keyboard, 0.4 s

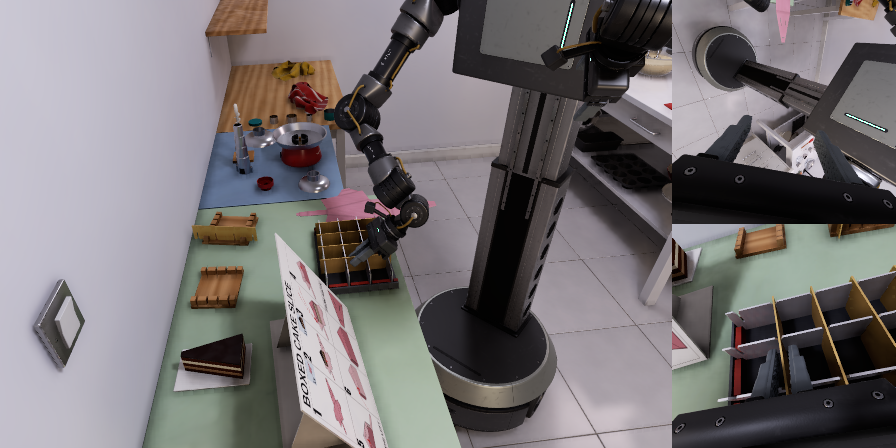R 26 805 948, -73 67 -8, -11 0 99, 14. L 403 284 754, 15 71 69, 15 -70 69, 80. Base. Camera 851, -2 59 81, 100 3 0

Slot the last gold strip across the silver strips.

R> a3 r35 w1
